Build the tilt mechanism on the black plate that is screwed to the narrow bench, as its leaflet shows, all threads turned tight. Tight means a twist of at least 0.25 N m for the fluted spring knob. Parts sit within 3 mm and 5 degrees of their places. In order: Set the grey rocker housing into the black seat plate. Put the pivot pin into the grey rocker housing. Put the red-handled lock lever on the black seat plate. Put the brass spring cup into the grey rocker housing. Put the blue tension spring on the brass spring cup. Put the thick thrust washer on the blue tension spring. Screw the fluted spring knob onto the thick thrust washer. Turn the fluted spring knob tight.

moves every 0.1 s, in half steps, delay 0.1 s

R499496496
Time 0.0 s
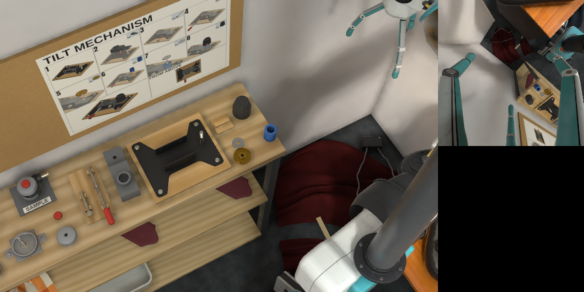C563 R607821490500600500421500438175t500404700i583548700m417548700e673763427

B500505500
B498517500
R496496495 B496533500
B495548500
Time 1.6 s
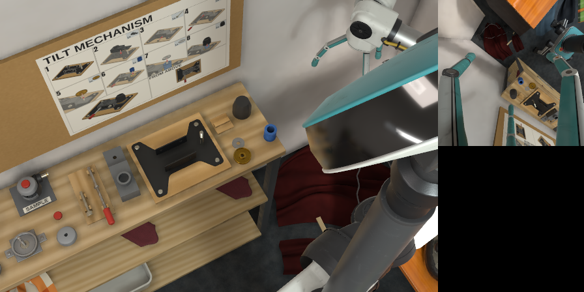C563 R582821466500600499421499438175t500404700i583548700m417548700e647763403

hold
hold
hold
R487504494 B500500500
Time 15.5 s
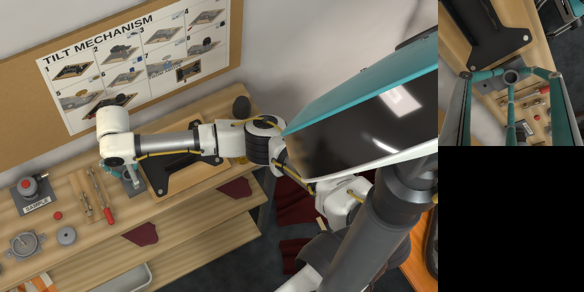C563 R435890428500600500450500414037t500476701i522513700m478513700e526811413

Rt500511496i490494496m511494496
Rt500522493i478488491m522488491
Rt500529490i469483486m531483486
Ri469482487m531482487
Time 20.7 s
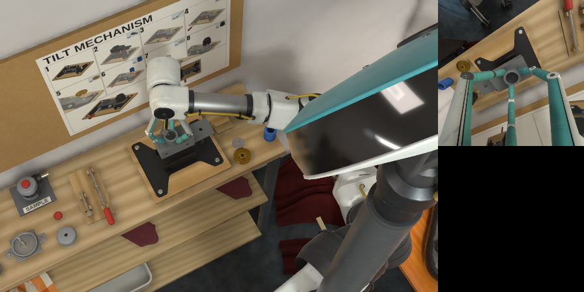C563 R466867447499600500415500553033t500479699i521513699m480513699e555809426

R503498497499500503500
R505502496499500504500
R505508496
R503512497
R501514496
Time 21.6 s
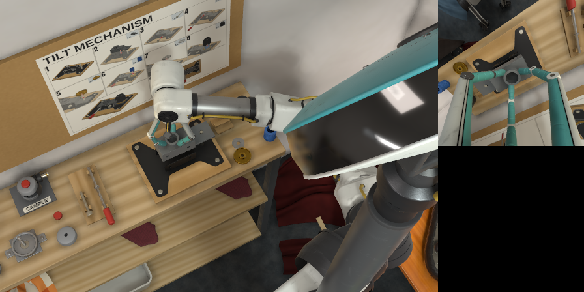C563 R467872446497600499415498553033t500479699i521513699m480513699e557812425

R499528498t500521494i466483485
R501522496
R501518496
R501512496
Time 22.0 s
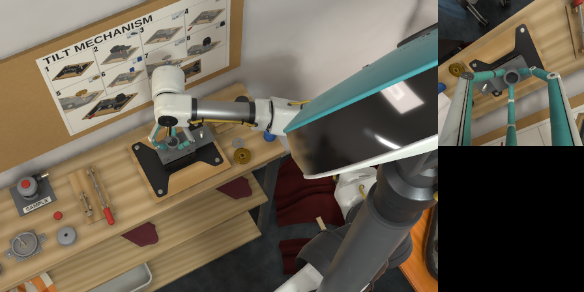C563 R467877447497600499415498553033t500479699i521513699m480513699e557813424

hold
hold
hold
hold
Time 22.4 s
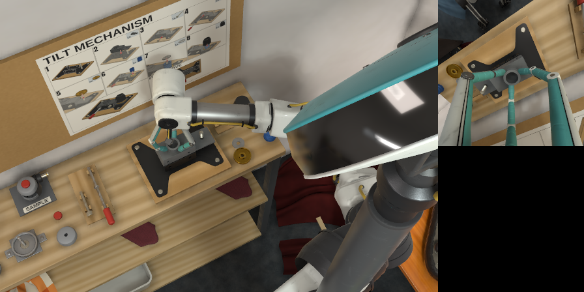C563 R467879446497600499415498553033t500479699i521513699m480513699e558814424

R499506496501500497500
R496518495502500495500
R496526495504500494500
R496526495504500494500
R499520496
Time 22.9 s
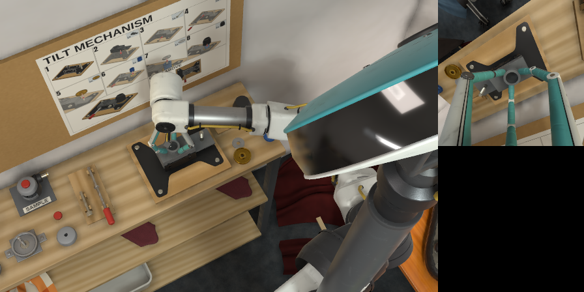C563 R466883446500600500415500553033t500479699i521513699m480513699e556815423

R499516496
hold
hold
hold
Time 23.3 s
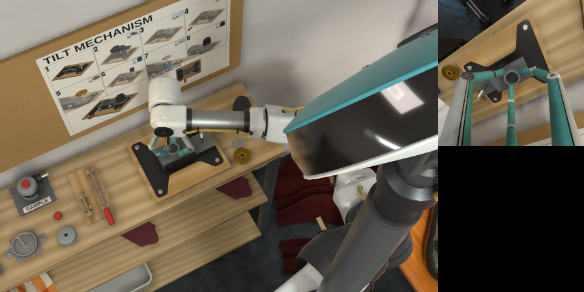C563 R466886446501600501415500553033t500479699i521513699m480513699e555816422

hold
R499498498500500500500t500510497i482491494m518492494
Rt500499500i500500501m500500501
Ri501500500m499500500
Rt500499500i501501500m499501500
Rt500499499i501501499m499501499
Rt500498500i502501500m498501500
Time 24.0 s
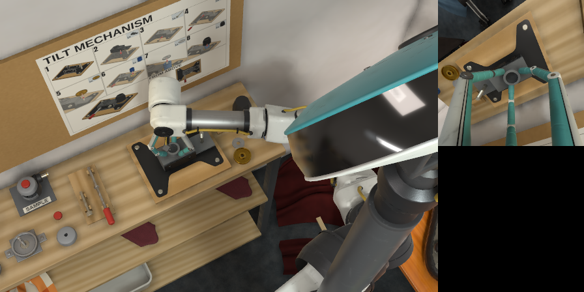C563 R466886446501600501415500553039t500476699i524514699m478514699e555816422

Rt500491500i506504500m494503500
Ri505503500m495502500
Ri502501500
Rt500499500
hold
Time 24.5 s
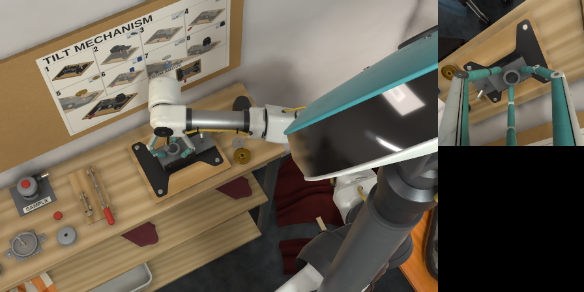C563 R466886446501600501415500553052t500468699i528516699m472516700e555816422

hold
R501488496
R498470494500498500500
R492452490500494500500
R481440481500486500500e487472511
R468448469502474499500t500505500i496497500m504497500
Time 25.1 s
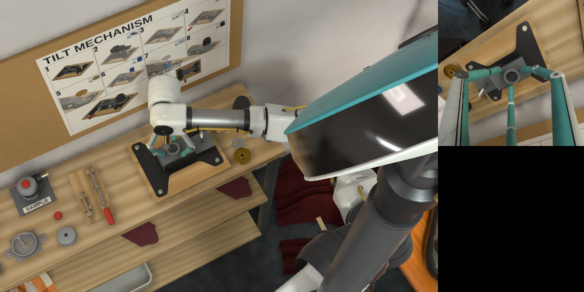C563 R466883446500600501415500552052t500468699i528516699m472516700e555815423

R452466456503464501500t500510500
R443488448504456501500t500504500i496497500m504497500
R437502444504452501500t500504500i496498500m504498500
R435508443504448501500t500502500i496498500m504498500
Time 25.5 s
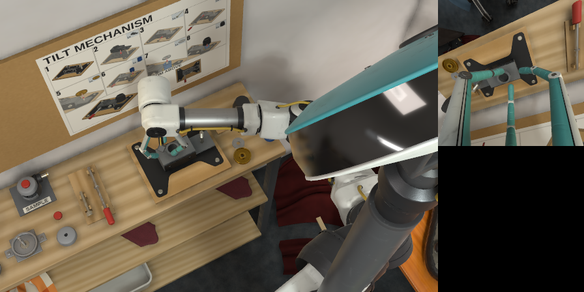C563 R460877441500600502407499537040t500475699i524513699m476514699e550812423

R432510442504448501500t500507499i493496498m507496498
R434512441504448501500t500501500i499499500m501499500
R434510441504450501500t500506499i492496498m508495498
R435510443504450501500t500498501i502501501m498501501
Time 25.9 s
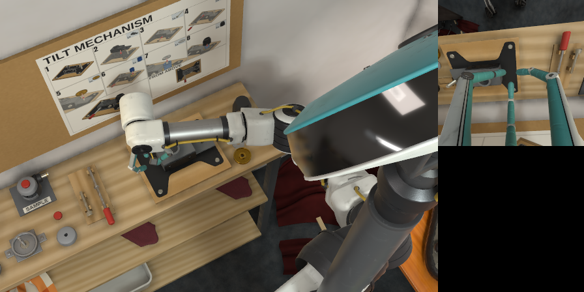C563 R449878432499600504400499509028t500480699i518510698m482510698e541812420

R435510443504450501500i502501501m498501501
R435510443504448499500
R434512441504448499500
R434510441504448499500
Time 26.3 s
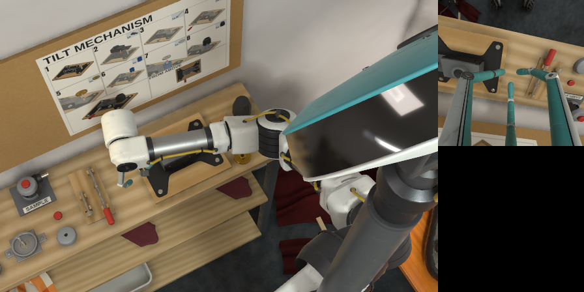C563 R438881423498600506402499480031t500478700i519511699m481511699e532811417

R434512441506450500500e441486472
R435510443506450500500
R435512443506450500500
R435510443506448498500
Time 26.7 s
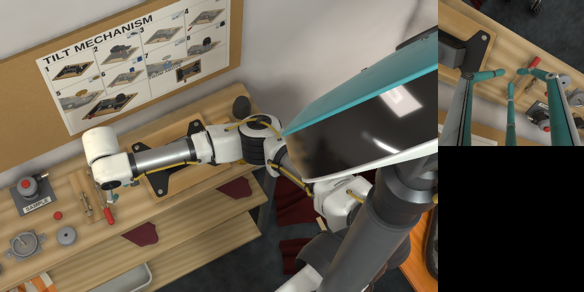C563 R426883413497600508413501450032t500478700i519511700m481511700e519808410

R435510443506448498500
R437510444506450498500
R441510447506454498500
R450516456506462498500
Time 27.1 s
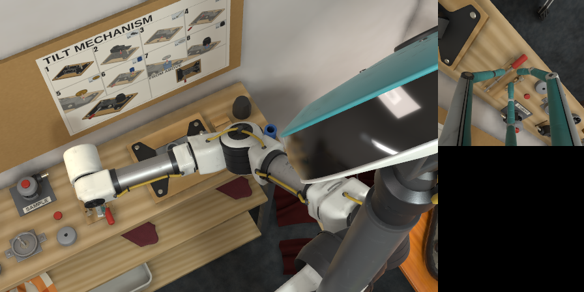C563 R416885404496599510431504428032t500478700i519511700m481511700e509806403

R463522467504472499500
R476524481502482499500
hold
R496506495
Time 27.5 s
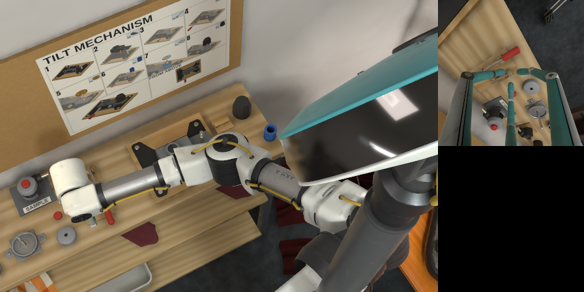C563 R410888400495599511442506418032t500478700i519511700m481511700e505806398

hold
hold
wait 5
R499510498
R500520500
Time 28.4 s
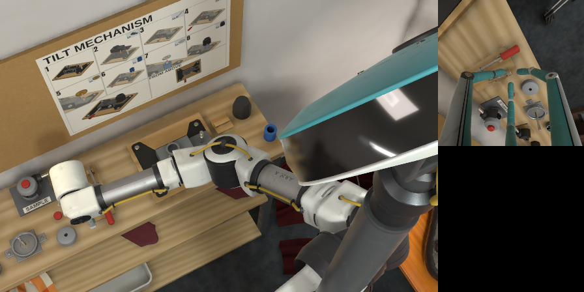C563 R409889400495599511444506418032t500478700i519511700m481511700e504806397

R500532500503500501500
R500534500
R500530500
R500524500
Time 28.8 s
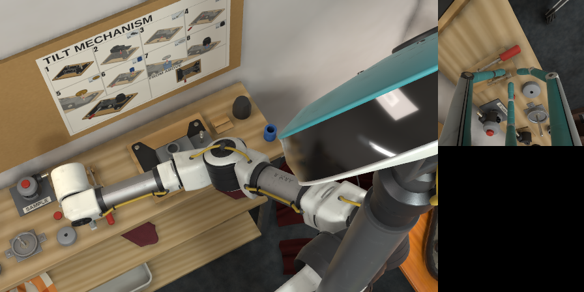C563 R409893400494599511444506418032t500478700i519511700m481511700e504808396

R499514498500500500500
hold
R499500498
Rt500503500i497499500m503499500
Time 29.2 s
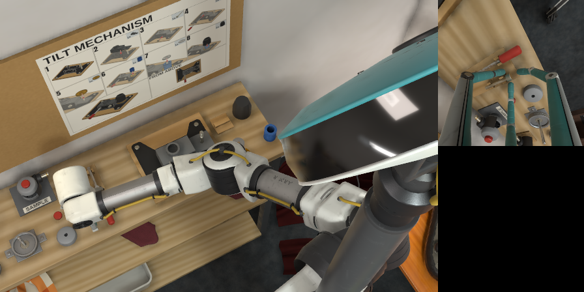C563 R409897400494599511444506418032t500478700i519511700m481511700e504809394

Rt500505500i495498500m505498500
Rt500505500
Rt500505500i496497500m504497500
Rt500505500i496497500m504497500
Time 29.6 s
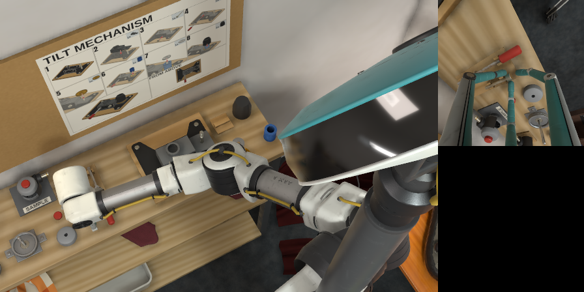C563 R409897400494599511444506418022t500483700i515509700m485509700e504809394

Rt500501500i496497500m504497500
Ri496498500m500500499
Ri496498500m500500499
Ri496498500
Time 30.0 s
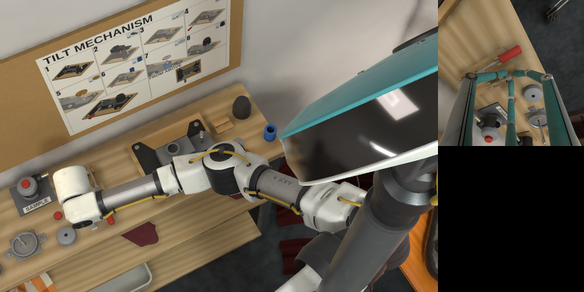C563 R409897400494599511444506418017t500483700i510506700m486509700e504809394

Ri496497500
Ri496497500
Ri496498500
Rt500505498i496498498m504497498
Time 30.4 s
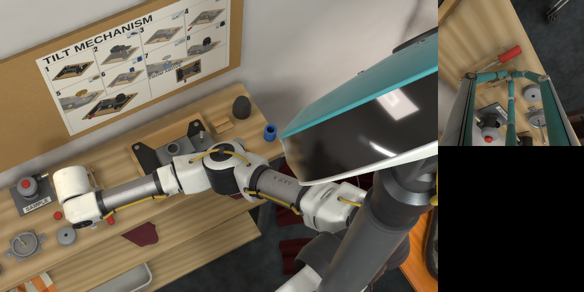C563 R409897400494599511444506418014t500483700i506503700m486509699e504809394

Rt500509497i492496496m509494497
Rt500509497m510493496
hold
Ri494496497
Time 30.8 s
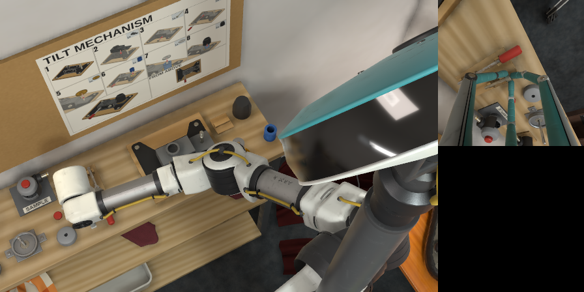C563 R409897400494599511444506418010t500485699i504502699m487508699e504809394

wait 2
R501490497
R501482497
R501474497
R503470497
R515464499
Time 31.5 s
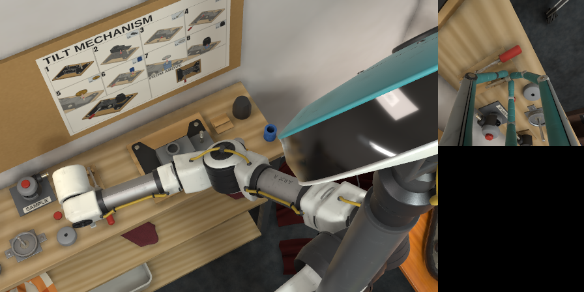C563 R409894400494599512444506418010t500485699i503502698m487508699e504808396

R532458501e533486543
R568462512
R598468518503498501500m508492497
R624478525
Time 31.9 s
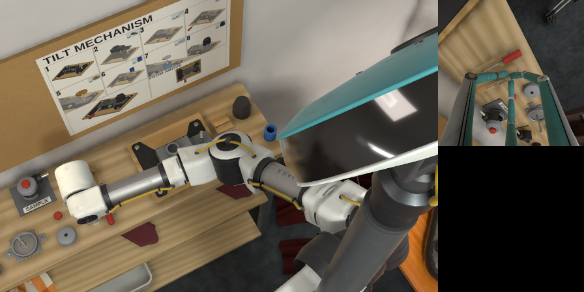C563 R413889401494599512444506418010t500485699i503502698m487508699e509807401

R638482529503498501500t500509497i493496497m510491496
R643486531t500510497i492495496m512491495
R642488529502498499500t500511497i490494496m513490495
R642486529502498499500
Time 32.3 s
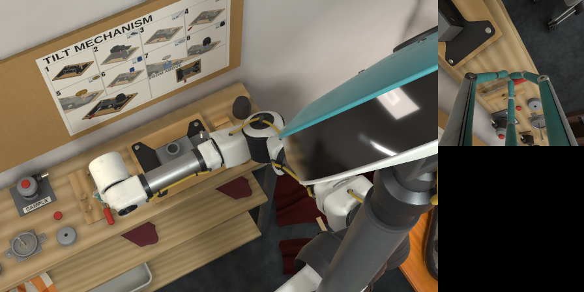C563 R434886406493599513444507417010t500486699i503502698m487508699e529810416

R642486529502498499500e636492553
R642486529502498499500e638488546
R643486531504498501500t500509497i493496497m511491496e639482539
R642488529t500507498i496497498m509492496
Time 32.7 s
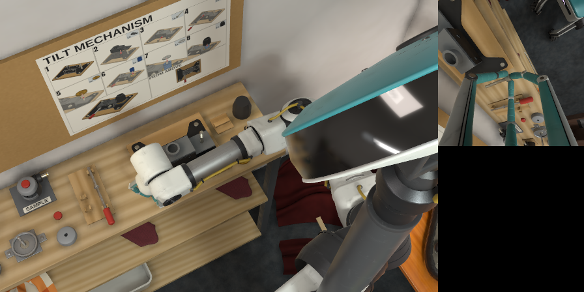C563 R457884411492599514445508417009t500486699i503502698m487508699e551810425

R641492530
R627506529502498499500
R610522528502498499500
R576542523
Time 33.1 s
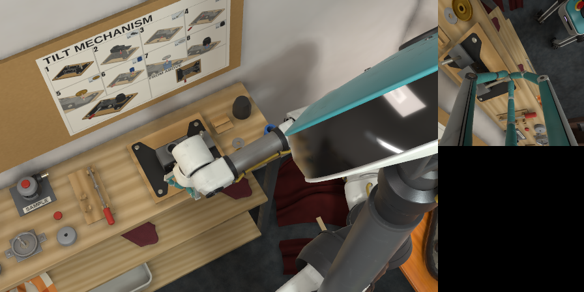C563 R479883417491598516446509416010t500485699i503502699m487508699e574807429

R545554520
R514548521
R497534522
R492514518
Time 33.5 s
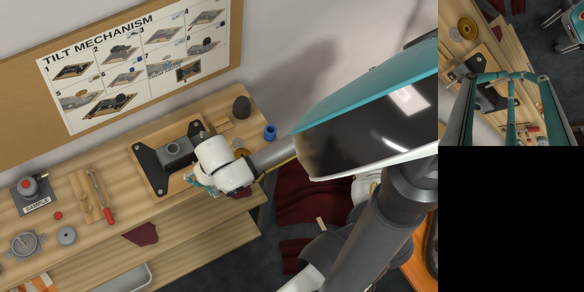C563 R490891421491598516447509416010t500485699i503502699m487508699e584808428

hold
hold
Ri496498498m510491496
hold
hold
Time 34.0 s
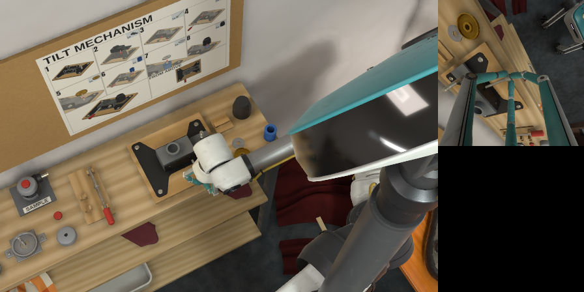C563 R489893423491598516446509416010t500485699i504502698m487508699e584808427

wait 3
R497500503503498501500
R495500508505496502500
R492500513
R492500513
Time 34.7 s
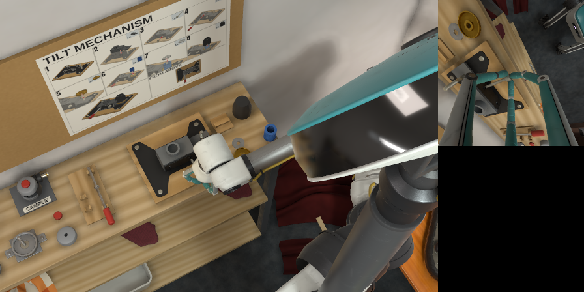C563 R488893424490598518447510415010t500485699i504502698m487508699e584808427

R492498513
R490498514
R488496519
R484498527
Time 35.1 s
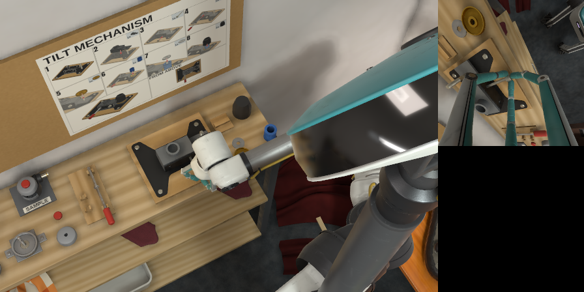C563 R487894427490598518448510415010t500485699i504502698m487508699e583808428

R479498535
R476498540t499508497i497498499
R477496542
R478496540
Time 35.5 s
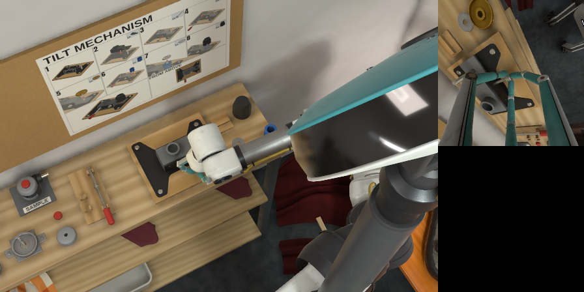C563 R483894433490598518448510415010t500486699i504502699m487508699e581808428

R480496533
R484498525503500501500
R490498514505500502500
R496498506508500504500
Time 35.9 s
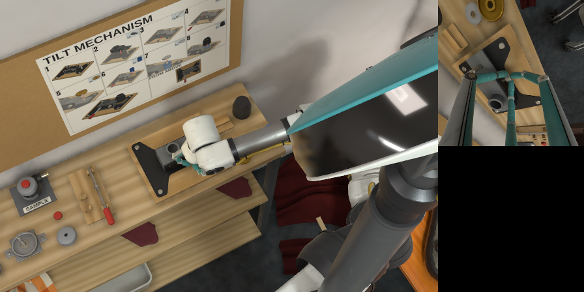C563 R480894439489598519448511415010t500486699i504502699m487508699e578807429

R500500500515500507500
R501500497520500510500e519506495
R501502497524500513500
R501500496526500514500
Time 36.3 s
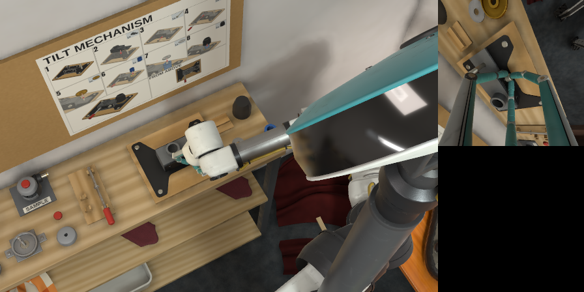C563 R480894440485595528447516417010t500486699i504502699m487508699e580808428

R501502496524500513500
R501500496521500512500
R497500499516500509500
R496498501
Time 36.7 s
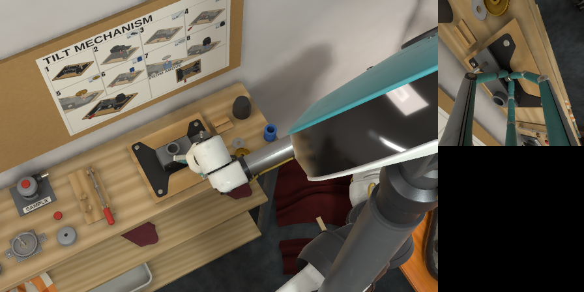C563 R480894440480590538446522419010t500486699i504502698m487508699e582810427

hold
Ri496498499m510490495
Rt499509498i494497498m510489495
Rt499510497i493496497m511488494
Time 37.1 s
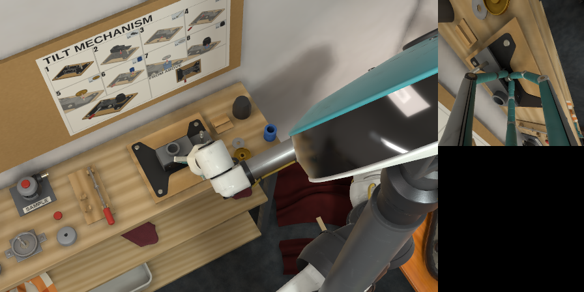C563 R479894441478589540446523419009t500486699i504502698m488508699e583812426

R497496503t499510497i492496497m512487494
Rt499510497
R497496503500500500500t500505499i496498499m506494498
Rt500499500i501500500m500500501
Rm499501500
Rt500498500i502501500m498500500
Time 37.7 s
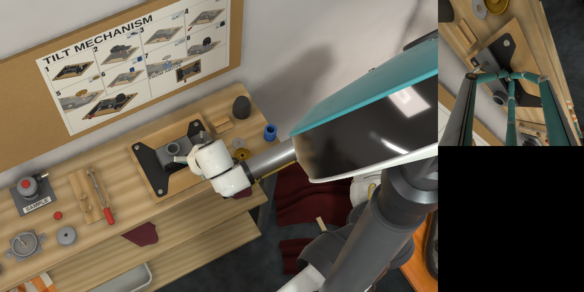C563 R480894441478589540446523419010t500486699i504503698m487509699e583811426

Rt500497500i502501500m498500499
Rt500495501i502501500m497500500
Rt500494501i503501500m495501500
Rt500493501i502501500
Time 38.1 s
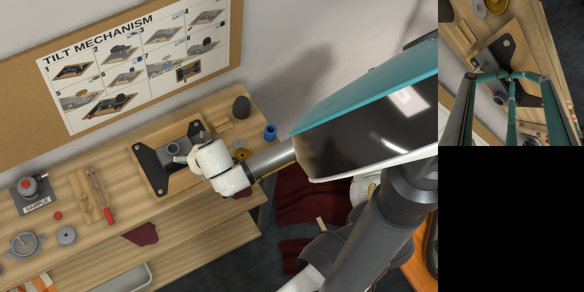C563 R479894441478589540446523419013t500486698i506504698m486511699e583811426

Rt500492501m495500500
Rt500492501m495500500
Rt500492502m495500501
Rt500492502m495500501
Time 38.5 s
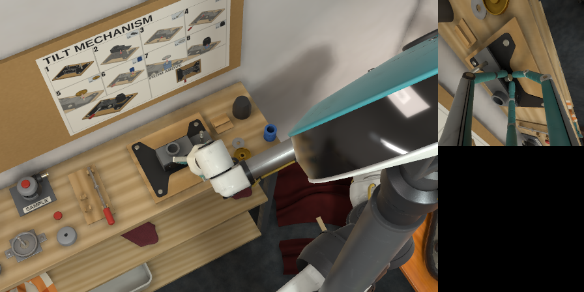C563 R479894440478589540446523419017t500484698i508505698m485511698e583812426

R499494503t500491502m495500501
R501490497t500491502m495500501
R504486494
R507484489t500492502m496499501
R507478485t500500501i508505501m501498501
